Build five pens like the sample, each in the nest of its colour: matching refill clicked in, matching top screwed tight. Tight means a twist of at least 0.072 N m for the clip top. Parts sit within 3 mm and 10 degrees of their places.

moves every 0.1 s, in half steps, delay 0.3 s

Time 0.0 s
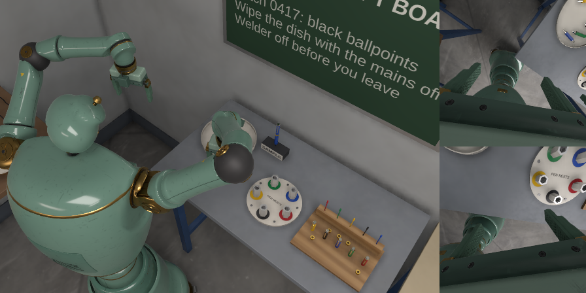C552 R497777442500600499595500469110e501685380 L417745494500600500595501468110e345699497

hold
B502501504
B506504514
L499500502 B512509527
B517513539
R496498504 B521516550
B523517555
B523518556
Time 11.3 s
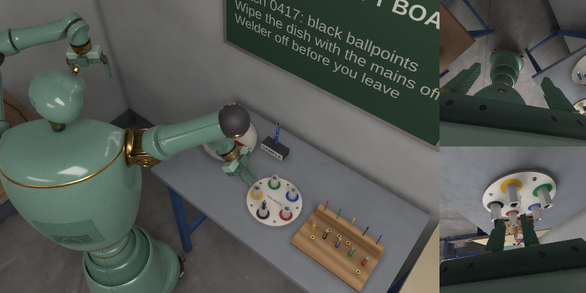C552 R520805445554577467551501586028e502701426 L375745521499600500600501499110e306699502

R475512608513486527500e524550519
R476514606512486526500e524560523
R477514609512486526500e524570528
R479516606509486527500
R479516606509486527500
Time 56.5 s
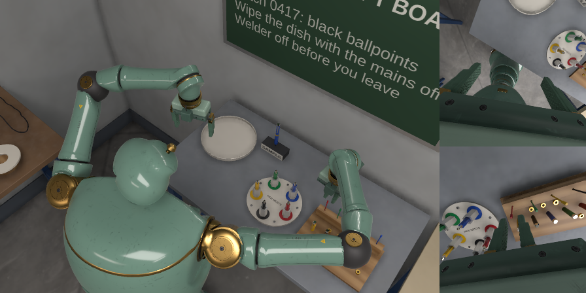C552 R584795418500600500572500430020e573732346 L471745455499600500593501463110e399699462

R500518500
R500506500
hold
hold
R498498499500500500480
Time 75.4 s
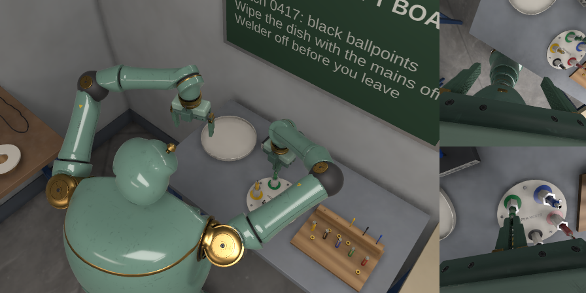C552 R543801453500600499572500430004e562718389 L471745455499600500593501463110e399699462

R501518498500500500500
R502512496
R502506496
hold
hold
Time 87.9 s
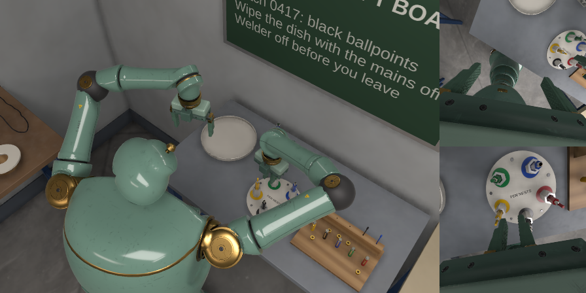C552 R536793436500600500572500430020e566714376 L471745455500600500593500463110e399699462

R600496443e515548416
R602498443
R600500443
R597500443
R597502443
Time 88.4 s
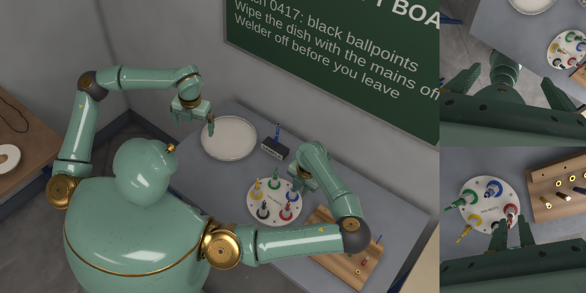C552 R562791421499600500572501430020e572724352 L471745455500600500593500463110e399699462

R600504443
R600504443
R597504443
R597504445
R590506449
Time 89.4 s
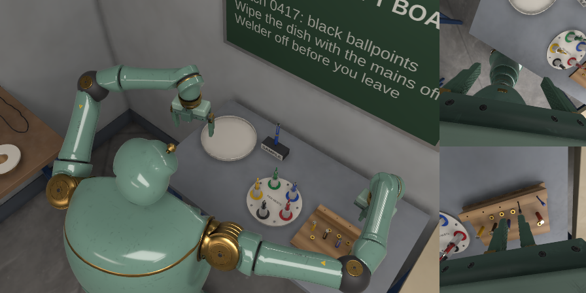C552 R610794394499600500572501430020e571739333 L471745455500600500593501463110e399699462

hold
R500514500501500498500
R500530500
R498536499
R500532500
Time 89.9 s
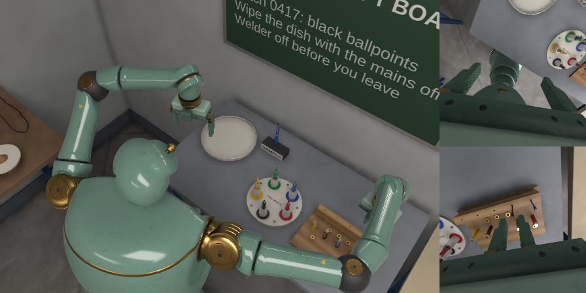C552 R612795393500600500572500430020e571739333 L471745455499600500593501463110e399699462

R500518500
hold
R498500499
R498500499500500500480
hold
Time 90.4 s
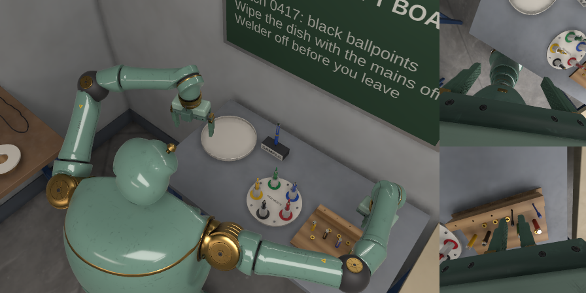C552 R612802393500600500572500430020e571739334 L471745455499600500593501463110e399699462

hold
hold
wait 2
R501472498
R498444499
R493426501
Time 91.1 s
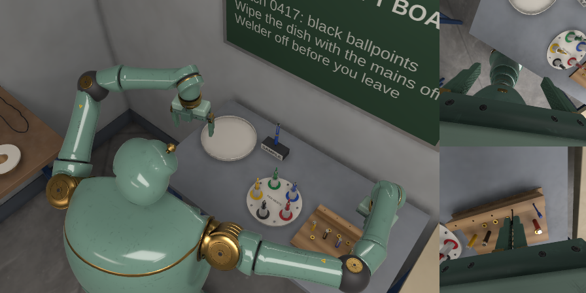C552 R612802393500600500572500430004e571739333 L471745455499600500593501463110e399699462

R481422506
R448438519
R414458529
R399472532
R396478533
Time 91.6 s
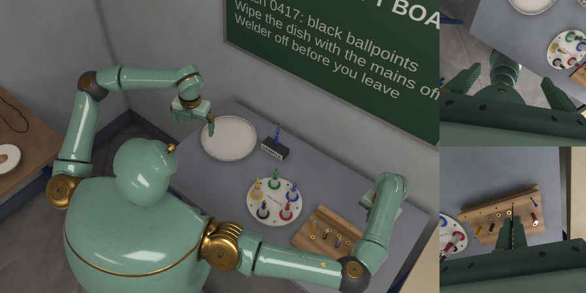C552 R611789393501600500572500430004e571739333 L471745455499600500593501463110e399699462

R395482535
R393484536
R393484536
R393484536e506466528
R393486536e505462538
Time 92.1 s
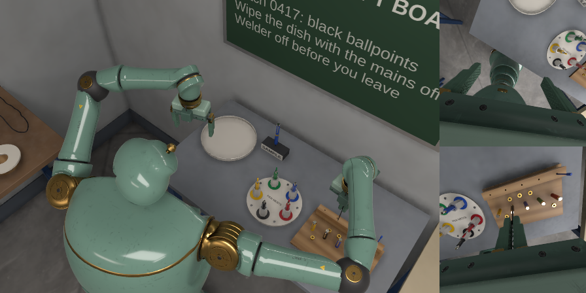C552 R586781402501600500572499430004e571738332 L471745455499600500593501463110e399699462

R393488536
R393488536
R391490535
R394492534e490442564
R399494532e488452570
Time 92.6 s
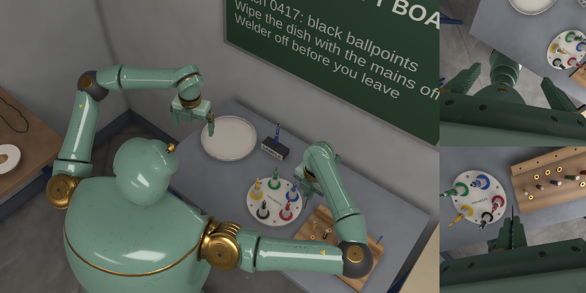C552 R559777411501600500572499430004e572728341 L471744455499600500593501463110e399699462

R418498526
R437502518
R464502509
hold
hold
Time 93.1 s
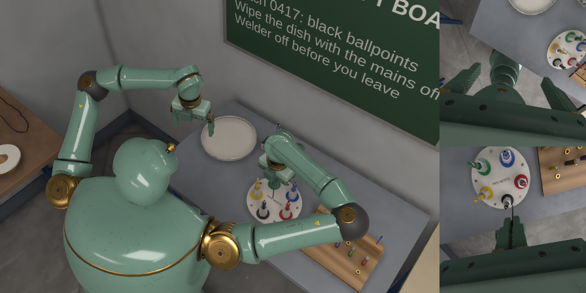C552 R534775420501600500572499430004e569714358 L471745455499600500593501463110e399699462

hold
R498512499497500501500
R499522502496500503500
R499526502
R500526500
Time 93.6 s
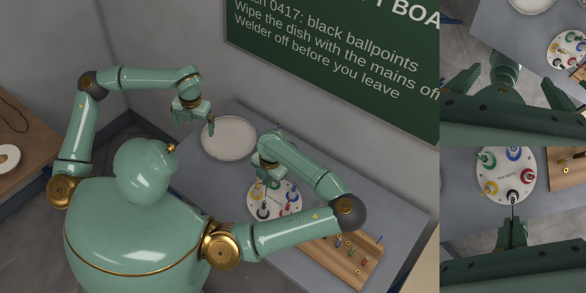C552 R530776421500600500572500430004e568712361 L471745455499600500593501463110e399699462

R499526497500500500500
R499528497
R500540500e507524508
R500552500
R500552500
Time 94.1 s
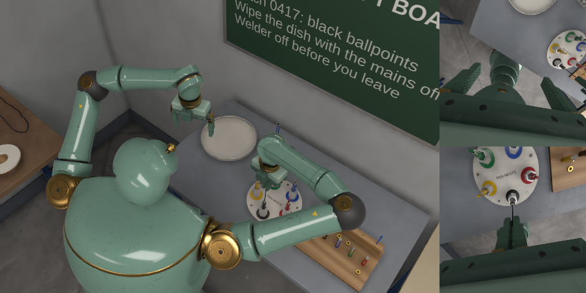C552 R529783422499600498572499430004e569714363 L471745455499600500593501463110e399699462

R498544499
R498524499
hold
hold
R500510500
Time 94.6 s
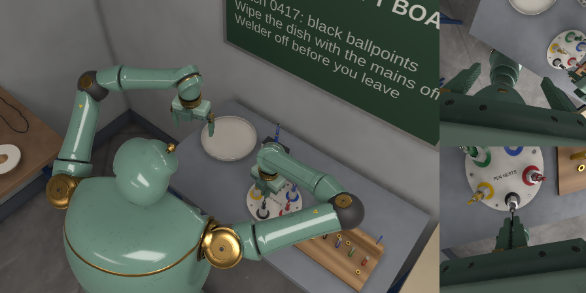C552 R529795422499600498572499430004e570719366 L471745455499600500593501463110e399699462

R500522500
R501526498e498500508
R500524500e497498510
R498524499e496496512
R498524499
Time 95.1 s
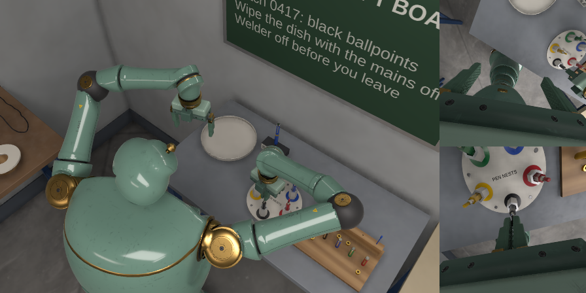C552 R529799422499600498572499430004e570720367 L471745455499600500593501463110e399699462

R501518498
hold
R501512498
R501506498e496490503
Re496490504
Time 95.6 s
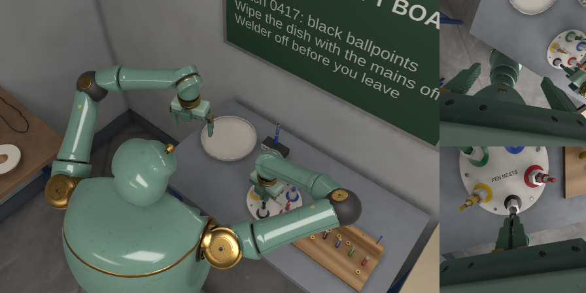C552 R529802422500600499572499431004e569719369 L471745455500600500593500463110e399699462

hold
hold
hold
R500500500
hold
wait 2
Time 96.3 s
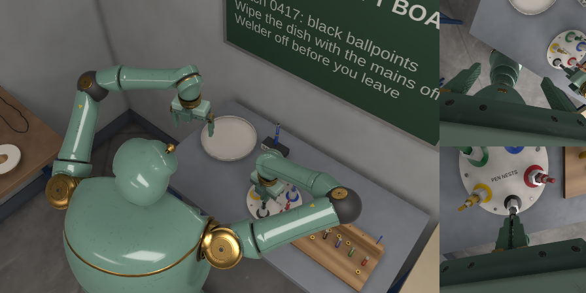C552 R529802422499600498572500430004e569717369 L471745455500600500593501463110e399699462

hold
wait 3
R500500500500500500516
hold
hold
R498498499
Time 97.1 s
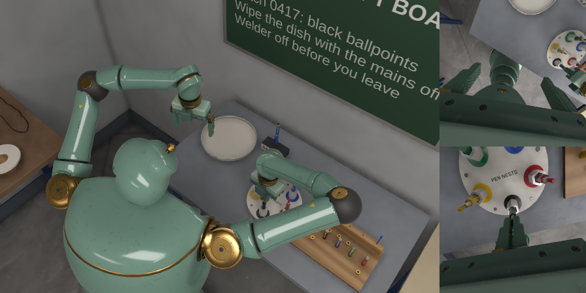C552 R529802422499600498572499430009e569717369 L471745455499600500593501463110e399699462

R499492497
R504474497503500499500
R514458494504500497500
R548458479
R580470466e519534409
R599482458e519558400
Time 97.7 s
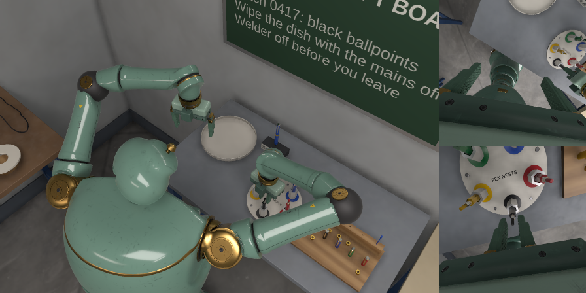C552 R530800422499600499572500430020e569716368 L471745455499600500593501463110e399699462

R604490458
R604494458
R604496458
R604498458
R604500458
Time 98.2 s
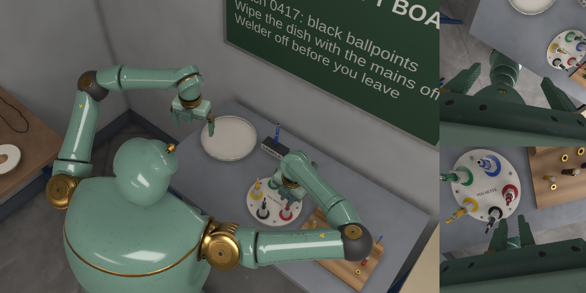C552 R550792414499600500572501430020e572725345 L471745455500600500593501463110e399699462

R604500458
R604500458
R604502458
R606504457
R606504457
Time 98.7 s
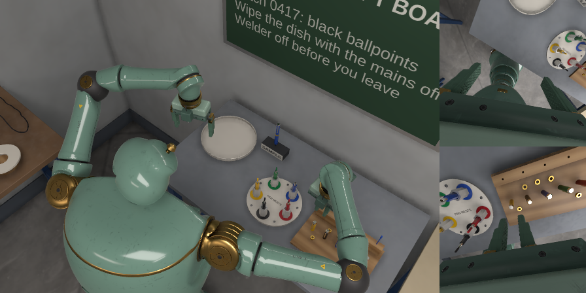C552 R577792403499600500572501430020e570741331 L471745455500600500593500463110e399699462

R605504456
R601506459
R596506460
R578508469
R556508477
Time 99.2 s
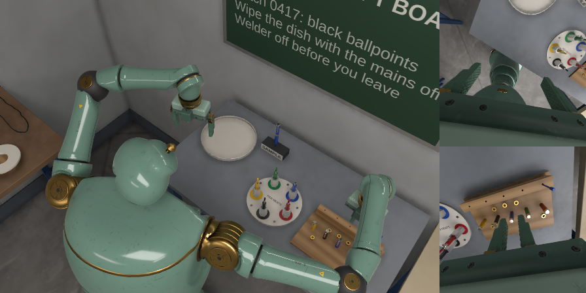C552 R604793392499600500572501431020e570745329 L471745455500600500593500463110e399699462

R530504488
R512502495501500498500
hold
hold
R501512498
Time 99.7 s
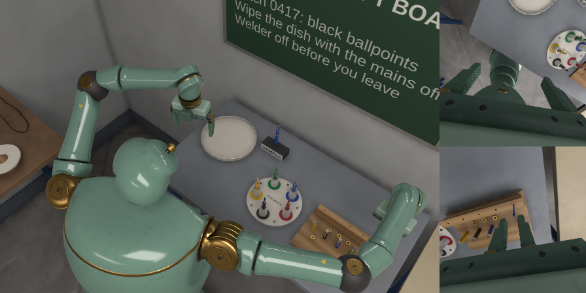C552 R621795385499600499572500430020e571738333 L471745455500600500593501463110e399699462

R499528497
R499534497
R499532497
R501518498
R500506500
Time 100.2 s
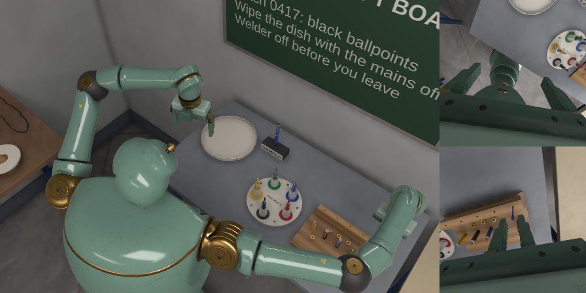C552 R622798385500600500572500430020e571738333 L471745455499600500593501463110e399699462

hold
hold
R500498500501500498480
hold
hold
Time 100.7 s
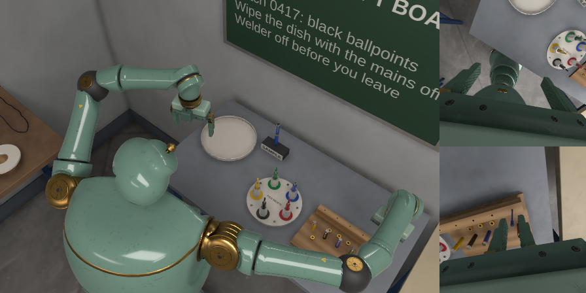C552 R622802384500600500572500431020e571738333 L471745455499600500593501463110e399699462

hold
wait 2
R499474497
R498448499
R496428503
R489422508
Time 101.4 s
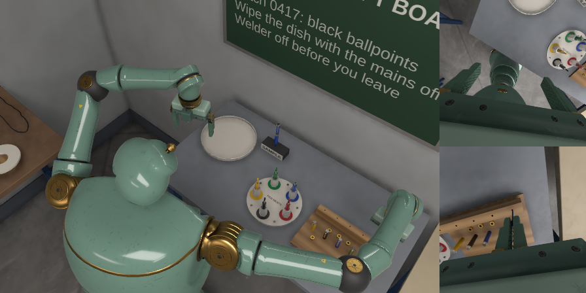C552 R622802385500600500572500431004e571739333 L471745455499600500593501463110e399699462

R462436530
R436458553
R423472565e504480511
R419476569e505474518
R419480569e505468527
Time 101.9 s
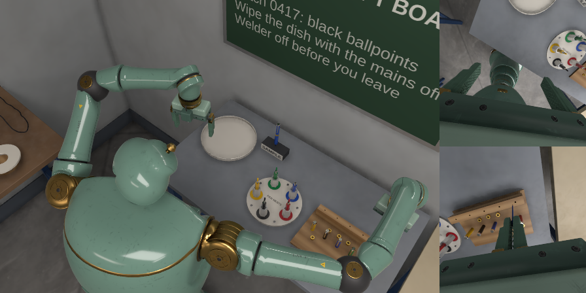C552 R618786387501600501572500430004e571738332 L471745455499600500593501463110e399699462

R419482569
R417484568501500503500
R416486570
R416488570
R416486570e494452557
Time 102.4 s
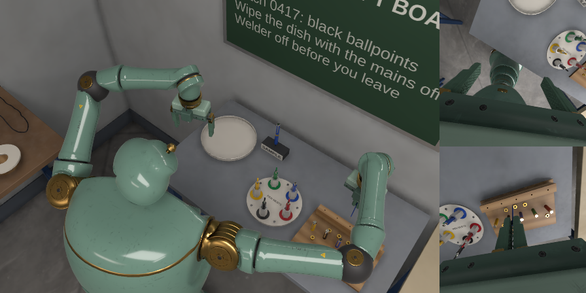C552 R598780405501600500572499430004e571730338 L471745455499600500593501463110e399699462

R417488568e490456560
R416490570e487456567
R419492569e482458572
R423494565e480464566
R436498553501500503500e482476558
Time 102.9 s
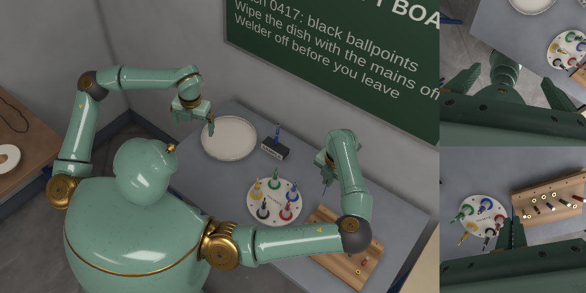C552 R577777423501600500572499430004e570716351 L471745455499600500593501463110e399699462

R454502539
R475504519
R490502506
hold
R498498499
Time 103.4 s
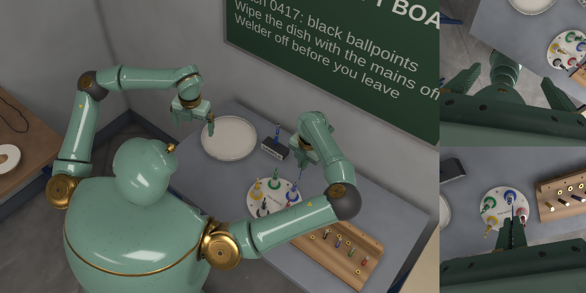C552 R560776438500600499572499430004e565708367 L471745455499600500593501463110e399699462

R498500499
R500510500497500501500
R502520501496500503500
R502526501
R500526500
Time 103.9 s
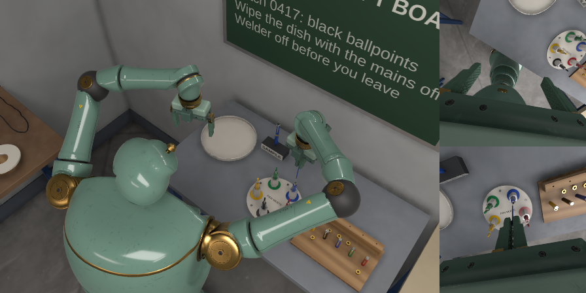C552 R559776439500600500572500430004e565708368 L471745455499600500593501463110e399699462

R499526497500500500500
R499528497
R500540500
R500552500
R500552500e509530509
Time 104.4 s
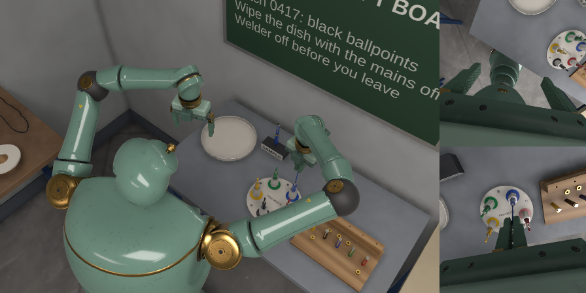C552 R559783439498600498572500430004e566710370 L471745455499600500593501463110e399699462

R498542499e508526506
R498524499
hold
hold
hold
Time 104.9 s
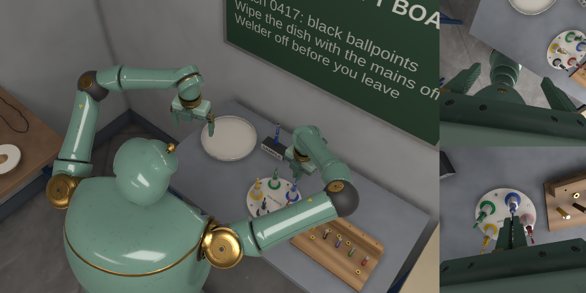C552 R559795439498600498572500430004e567716373 L471745455499600500593501463110e399699462

R501510498
R501520498
R501526498
R498524499
R498524499
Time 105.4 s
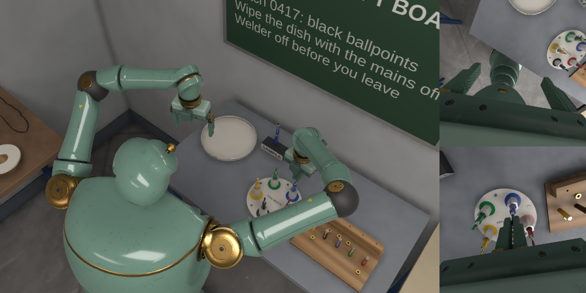C552 R559797439498600498572500430004e567716373 L471745455499600500593501463110e399699462

R498522499
R501516498
R501514498
R503508499
R501504498
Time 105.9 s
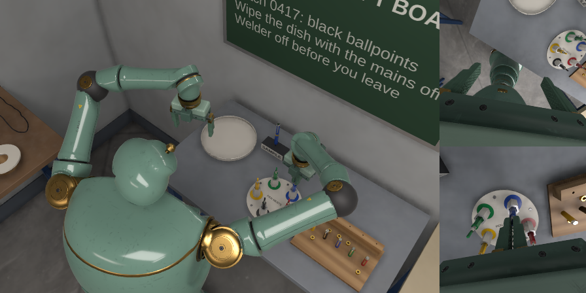C552 R559802439499600498572500430004e568718374 L471744455500600500593500463110e399699462

R501502498
hold
hold
R500500500
hold
hold
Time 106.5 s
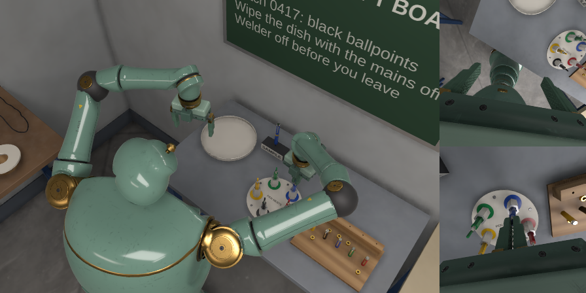C552 R559802439498600498572500430004e568718374 L471745455500600500593501463110e399699462

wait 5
R500500500500500500520
hold
hold
hold
hold
R499484497501500498500
R500462496504500497500
R505444476504498497500
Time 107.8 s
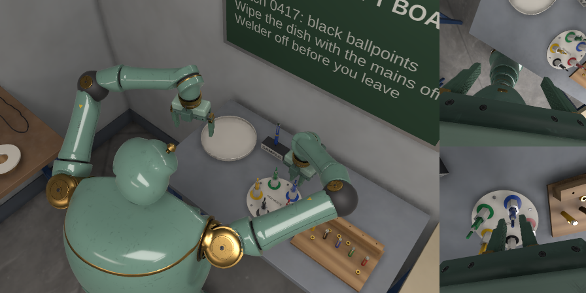C552 R559802439498600498572500430024e568718374 L471745455499600500593501463110e399699462

R514436449
R522444424500498500500
R526458408500498500500e516524392
R528478400498496499500e515552389
R528496395e511580394
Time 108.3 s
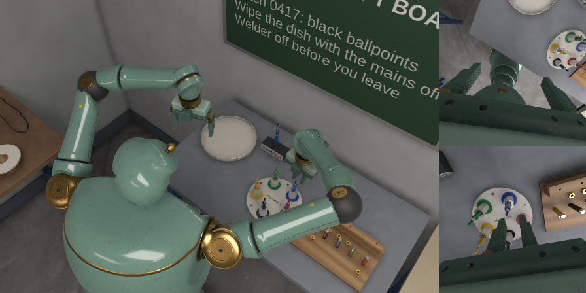C552 R560792434500600500572500431024e568715366 L471745455500600500593500463110e399699462

R526522403496498500500
R523548413497498501500
R520572429
R515588443498498499500
R510594458496498498500
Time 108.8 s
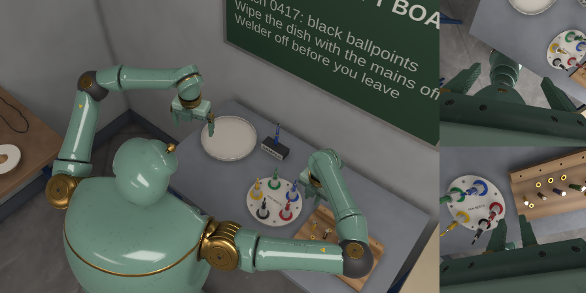C552 R567787409500600501574501433024e571731337 L471745455500600500593500463110e399699462

R507598472
R504588484498498499500
R502566492
R500542496e490528497
hold
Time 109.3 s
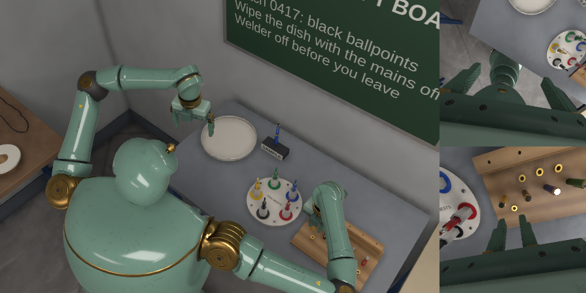C552 R571810396500600500575500434024e566758324 L471745455500600500593500463110e399699462

R498502499
hold
hold
R500508500
R498520504
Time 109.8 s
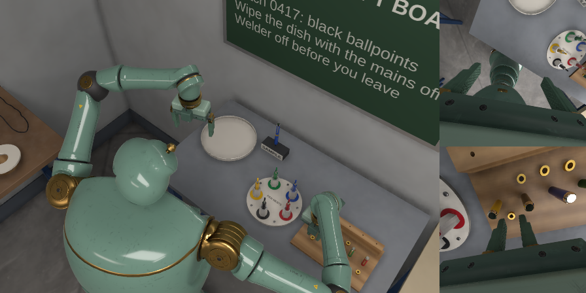C552 R571820395500600500576500435024e564763323 L471745455500600500593501463110e399699462

R498528504
R498528504
R500520500
hold
hold
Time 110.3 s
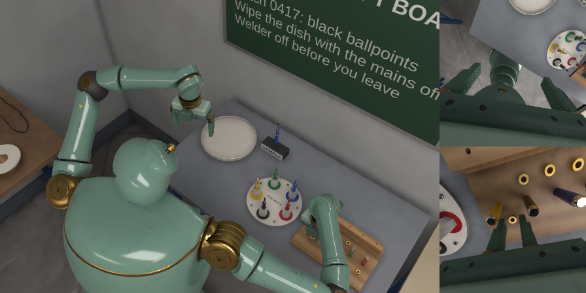C552 R571824396500600500576500435024e564765324 L471745455499600500593501463110e399699462

hold
R498500499500500500476
hold
hold
R500498500
hold
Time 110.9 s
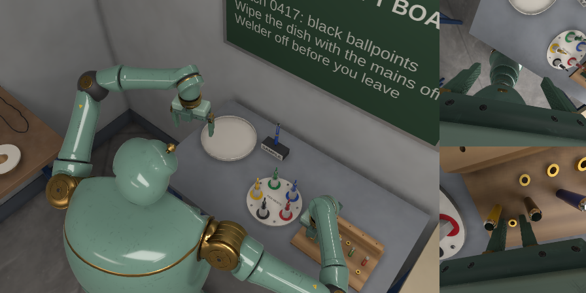C552 R571826396500600500576500435013e563766324 L471745455499600500593501463110e399699462

hold
R500494500
R498472499
R496446500
R488420505e517452506
R479404512e520446514
R462400522
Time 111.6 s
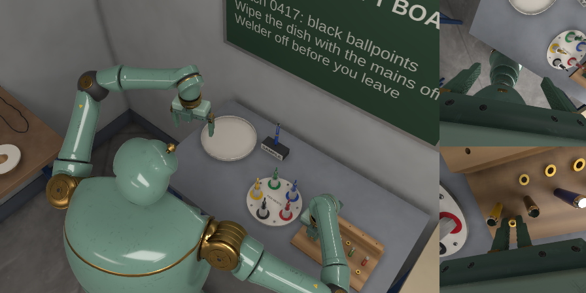C552 R571822396500600500576500434013e564765324 L471745455499600500593501463110e399699462

R448410532
R432426542
R420444549
R412464555e504360587
R404478557e492384601
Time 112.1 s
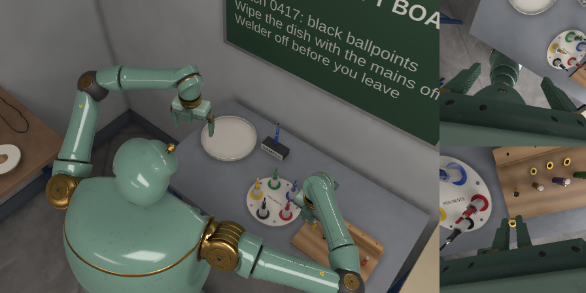C552 R562799402501600500576499434013e569748328 L471745455499600500593501463110e399699462

R402496558e484412608
R410508556e479436606
R427516544e480462590
R447516530e484484564
R472512515
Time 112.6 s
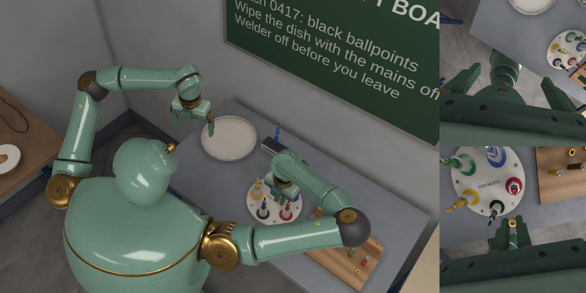C552 R539793416501600499575498434013e570715353 L471745455499600500593501463110e399699462

hold
hold
hold
R498510499
R498520499
